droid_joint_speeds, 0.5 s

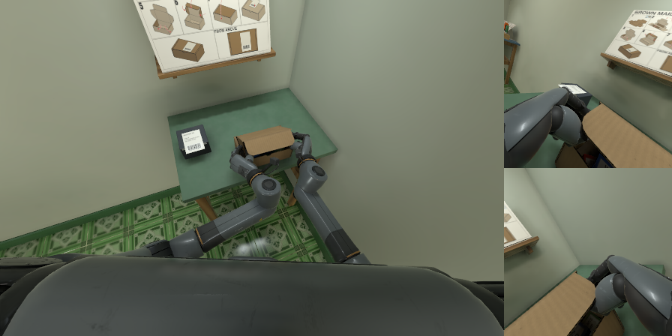R joints -5 15 -24 93 -56 -18 142, 603 -129 898, 67 63 -39, 71 -69 12, 4, tips 15 37 124, 25 61 128, 6 54 124, -14 43 56. L joints 10 8 -57 84 -62 -89 166, 536 45 897, 90 -7 -42, -14 -98 -14, 4, tips 15 -37 124, 25 -61 127, 6 -54 124, -14 -43 57. Torso joints 705. Base. Head 2 58. Camera 117 2 1445, 53 2 -85, 3 -100 0

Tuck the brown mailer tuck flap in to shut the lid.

[-0.01, -0.02, 0.02, -0.01, -0.02, 0.03, 0.00, 1.00, 0.002, -0.009, 0.002, 0.001, 0.018, 0.007, 0.000, 0.000, -0.002, 0.000, 0.000, 0.000, 0.00, 0.00, 0.00, 0.00, 0.00, 0.00, 0.01, 1.00, 0.002, 0.009, 0.003, 0.001, -0.015, 0.005, 0.000, -0.003, 0.002, 0.000, 0.000, 0.000, 0.000, 0.000, 0.000, 0.000, 0.00, 0.00]
